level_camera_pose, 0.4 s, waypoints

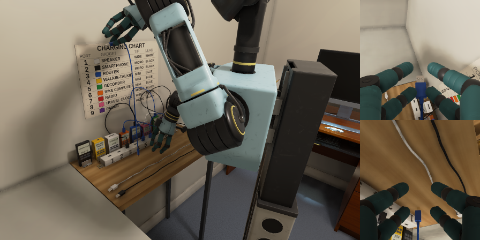R -75 503 807, -39 91 -12, 29 0 -96, 27, tips 19 -22 131, 19 22 131, -19 22 131, -19 -22 131. L -215 66 748, -73 62 -27, -49 -20 85, 17, tips 19 17 131, 19 -16 131, -19 -12 130, -19 16 131. Base. Camera 579, 2 42 91, 100 -5 0
R481626452461591488529500404027t500500500i500500500m500500500r500500500 L446516437427562473451480585017t500500500i500500500m500500500r500500500 B500500500

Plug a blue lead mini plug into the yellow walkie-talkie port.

R467627449462591484540500408027m500501500 L446517437427562473451480585017t500499500i500499499m501510496r495490496
